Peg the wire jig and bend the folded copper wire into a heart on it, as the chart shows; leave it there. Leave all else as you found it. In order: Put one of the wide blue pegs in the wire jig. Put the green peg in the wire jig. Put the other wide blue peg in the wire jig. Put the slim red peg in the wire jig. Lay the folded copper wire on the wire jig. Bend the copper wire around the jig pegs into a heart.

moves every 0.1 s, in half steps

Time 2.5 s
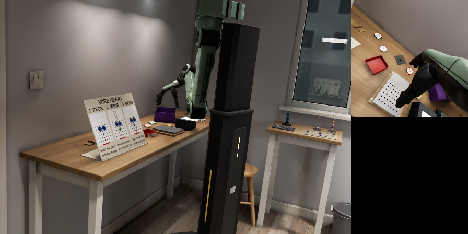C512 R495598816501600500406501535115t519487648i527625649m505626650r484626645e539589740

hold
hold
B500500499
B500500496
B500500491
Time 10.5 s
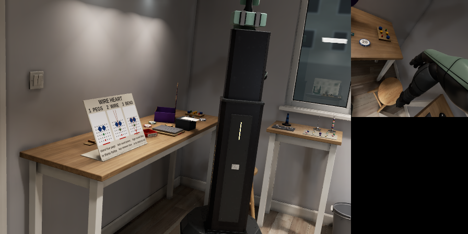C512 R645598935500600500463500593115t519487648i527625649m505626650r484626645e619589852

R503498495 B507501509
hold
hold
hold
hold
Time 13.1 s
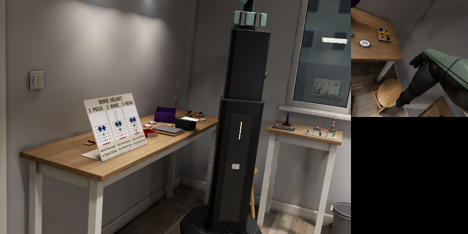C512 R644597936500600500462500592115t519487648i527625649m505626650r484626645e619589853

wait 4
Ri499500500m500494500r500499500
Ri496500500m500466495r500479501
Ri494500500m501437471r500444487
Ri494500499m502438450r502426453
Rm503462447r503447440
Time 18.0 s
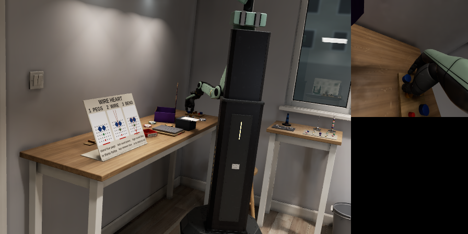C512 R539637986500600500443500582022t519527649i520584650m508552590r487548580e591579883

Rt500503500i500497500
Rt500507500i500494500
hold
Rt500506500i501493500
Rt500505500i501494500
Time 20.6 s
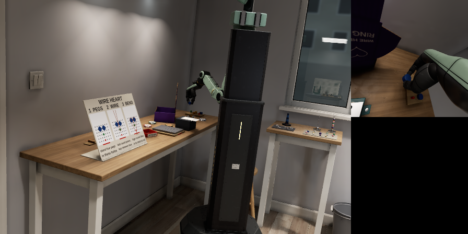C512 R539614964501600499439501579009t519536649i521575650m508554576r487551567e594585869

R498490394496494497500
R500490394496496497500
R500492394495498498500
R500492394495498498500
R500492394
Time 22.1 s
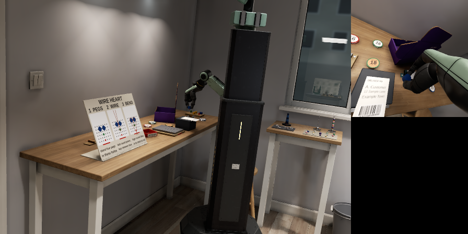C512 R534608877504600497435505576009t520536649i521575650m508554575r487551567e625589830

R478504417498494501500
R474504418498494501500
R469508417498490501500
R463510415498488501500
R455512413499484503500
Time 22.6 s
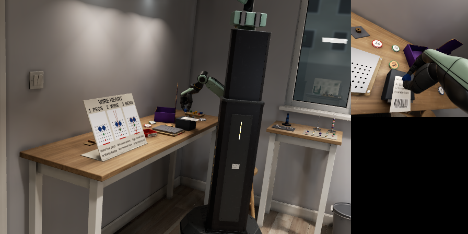C512 R527609856503600498430504572009t520536649i521575650m508554575r487551567e627589838

R447514410499480503500
R440518414499476503500
R434520420501474502500
R432524425499472503500
R433534434499472503500
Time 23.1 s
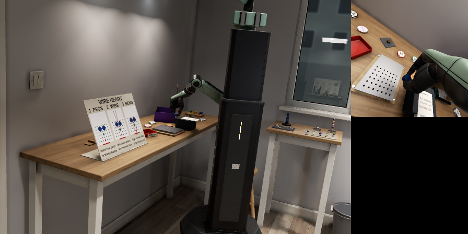C512 R511615834502600500416501554009t520536649i521575650m508554575r487551567e615590840

R447546451499476503500
R465562469499484503500
R483562484497492504500
R495550496
R500532500
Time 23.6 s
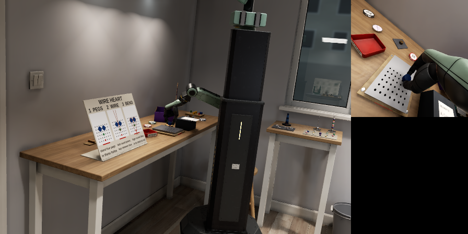C512 R502630826500600500410500543009t520536649i521575650m508554575r487551567e612591839

R500516500
hold
hold
hold
R499502503
R499506503
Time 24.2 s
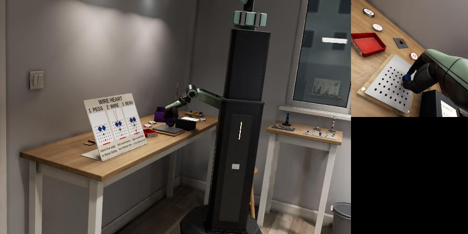C512 R502631826500600500410500543009t520536649i521575650m508554575r487551567e613590840

R498508501
R500510500
R500510500
R500508500
R500508500
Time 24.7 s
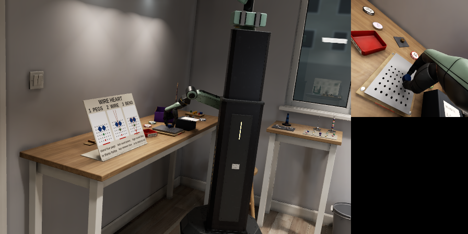C512 R502633826500600500410500543009t520536649i521575650m508554575r487551567e613590840

R500510500
R500508500
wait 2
Rt501512497i501489497
Rt500504499i500496499
Rt500499500i500501500
hold
Rt500499500i500501500
Rt500499500
Rt500497500i499503500
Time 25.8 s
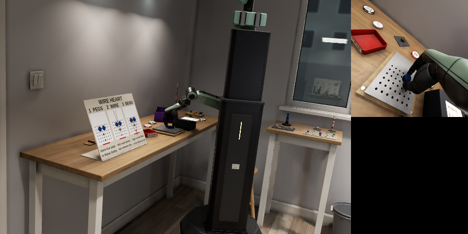C512 R502635826500600500410500543012t520534649i521577650m508554575r487551567e613590840

Rt500496500i499504500
Rm500500501r500500501
Rt500499500m500500502r500498506
R500498500m500498509
R500482500m500499510r500499506
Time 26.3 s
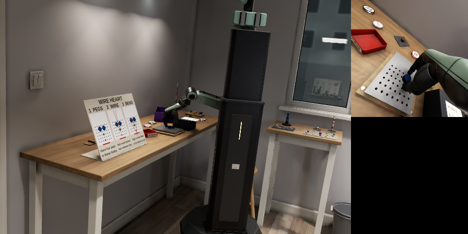C512 R502635826500600500410500543018t519530649i520581650m508554577r487550570e613590840

R500464500t500503500i500497500m500499511r500499508
R501444502t500506500i501494500
R507432505502502499500i501494500
R532434526501512497500t500505500i501494500
R558446548499522498500t500501499i500497499
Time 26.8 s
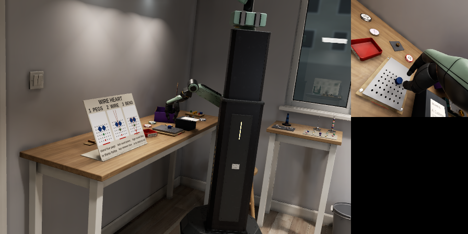C512 R503621827500600500411500545009t520536649i521576650m508552589r487549579e613591839

R571458564499528498500t499500500i500500499
R573468572500530496500t500499500i500502500
R569476581500530496500
R561480588501528497500
R552486592501526497500
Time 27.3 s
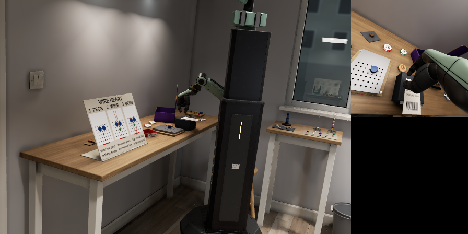C512 R523611849501600498427502568009t520536649i521576650m508552589r487549580e626589840

R546490593501524497500
R539494593501522497500
R531496592502518499500
R527500592502516499500
R523502590502514499500
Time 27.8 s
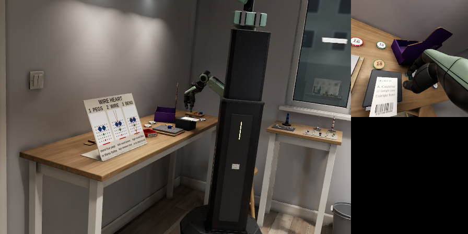C512 R533609872501600496440504580009t520536649i521576650m508552589r487549580e628588832

R521504591502512499500
R517504595502512499500
R515506599504510498500
R513508604504508498500
R512510607502508499500
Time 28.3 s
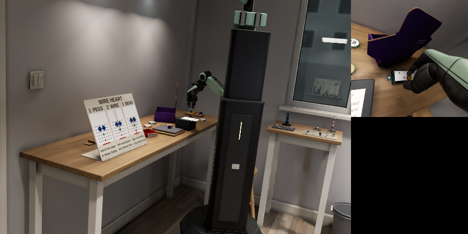C512 R538610900502600496449504586009t520536649i521576650m508552589r487549580e617590831

R510510608503506501500
R510512611
R507512610
R505512611
R505512611504498500500
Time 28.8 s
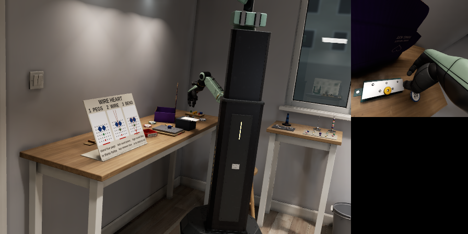C512 R540613930501600496451504587009t520536649i521576650m508552589r487549580e603590844

R505512611504496500500
R504512609503494501500
R504512609503492501500
R504512609503488501500
R504510609504486503500
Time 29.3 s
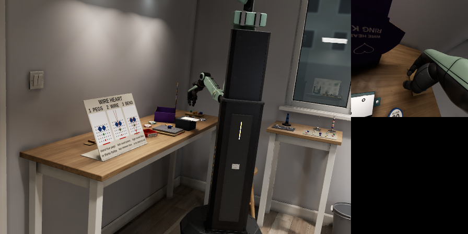C512 R542617960501600497444503583009t520536649i521576650m508552589r487549580e595586865

R504510609505484502500
R506510608505482502500
R507508605504482503500
R507510598504482503500
R505524577503484501500
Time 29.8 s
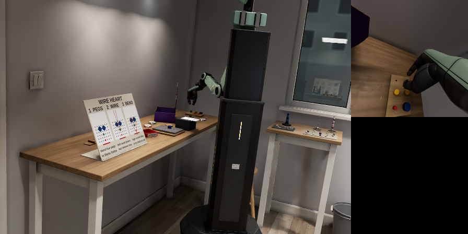C512 R543619989500600499431501572009t520536649i521576650m508552589r487549580e592575890

R503542553503490501500
R504548528
R502542508503498501500
R500526500
hold
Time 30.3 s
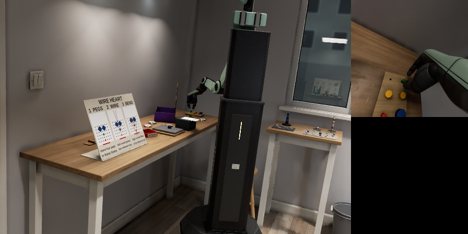C512 R543630996500600499427501569009t520536649i521576650m508552589r487549580e592571896

hold
R500516500
R503528501
R503532501
R501528502
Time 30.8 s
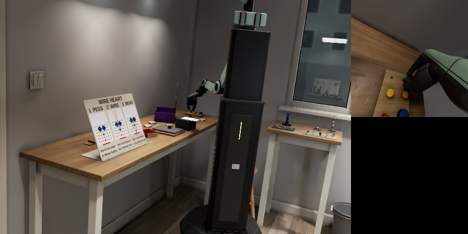C512 R544634996500600500427500569009t520536649i521576650m508552589r487549580e592571897

R500516500
hold
hold
hold
Rt500504500i500496500
Rt500505500i500495500
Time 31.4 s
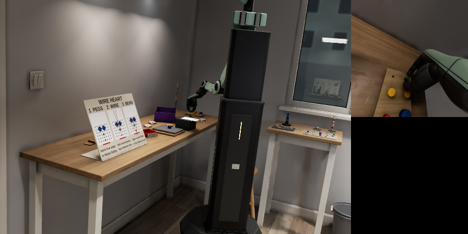C512 R544637996500600500427500569008t520537649i521575650m508552589r487549580e592571897

Rt500505500i500494500
Rt500505500i501494500
Rt500504500i501494500
Rt500501499i500498499
Rt500506498i501493498m500500499r500500499
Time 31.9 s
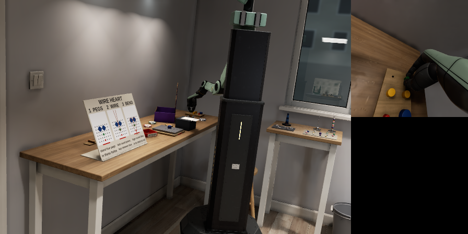C512 R544636996500600500427500569000t520541649i522569651m508552589r487549580e592571897

R500502500t501512496i502488495m500500496r500500496
Rt502516495i503485495
Rm500500496r500500496
Rt502516495i502486495m500500496r500500497
Rt502515495m500500496r500500497
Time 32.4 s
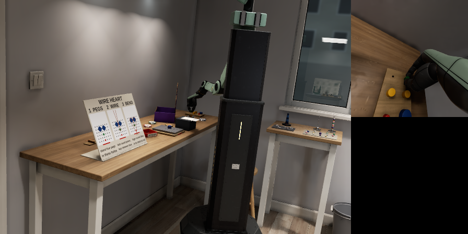C512 R544637996500600500427500569000t520543648i523568650m508552585r487549575e592571897

Rm500500496r500500497
Rm500500496r500501497
hold
R500492500m500500496r500501497
R500478500
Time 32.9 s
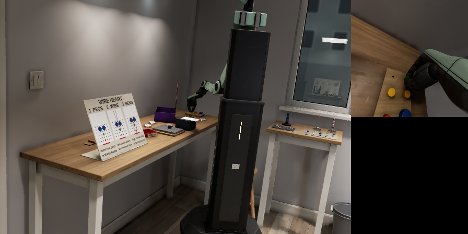C512 R544636996500600500427500569000t520543648i522568650m508552578r487550571e592571897

R502456499
R502434499m500502499r500501498
R502424483500496500500
R507428453500490500500
R510448426497484499500
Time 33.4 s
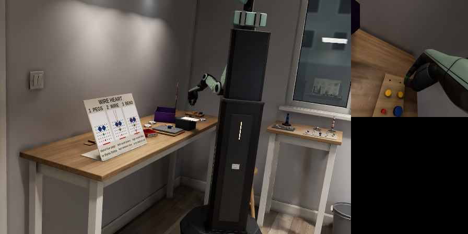C512 R544619992500600501425499566000t520543648i522568650m508554576r487551568e593574892

R513472407496478497500
R514490395496474497500
R512494391496474497500
R510494392496474497500
R508494393496472497500
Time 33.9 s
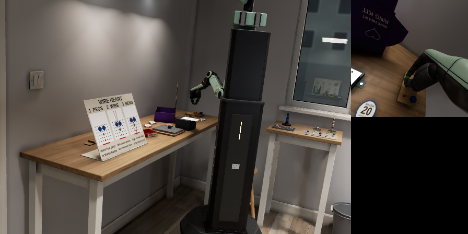C512 R548614964502600501412501548000t520543648i522568650m508554576r487551567e598583875

R506494392495472498500
R503494392495472498500
R500494391497472499500
R499494392497474499500
R494492392496474497500
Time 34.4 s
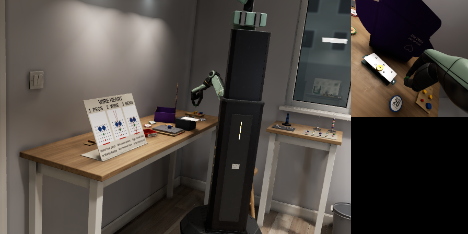C512 R549612937503600501404502527000t520543648i522568650m508554576r487551567e602589856

R492492393496474497500
R490494392497474499500
R488496393497476499500
R485496392497476499500
R481496392496478502500
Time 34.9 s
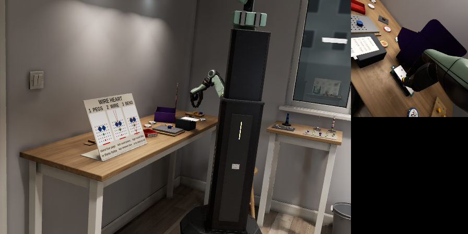C512 R546610905504600501400504502000t520543648i522568650m508554576r487551567e607591840

R479498393496480502500
R477500394497480499500
R473500394498482501500
R468500394496486502500
R467502400496488502500
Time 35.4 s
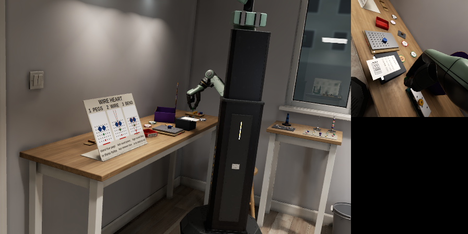C512 R539610876504600502401505485000t520543648i522568650m508554576r487551567e617590828

R467504409497490504500
R466504416497494504500
R464506420
R462508421497498504500
R461508423
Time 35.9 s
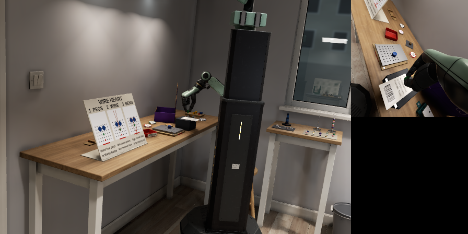C512 R529611852503600501402503480000t520543648i522568650m508554576r487551567e627588829

R458510427t503514496r500501500
R457510428499502503500
R454512427497506504500
R452514428497508504500
R450520429497510504500
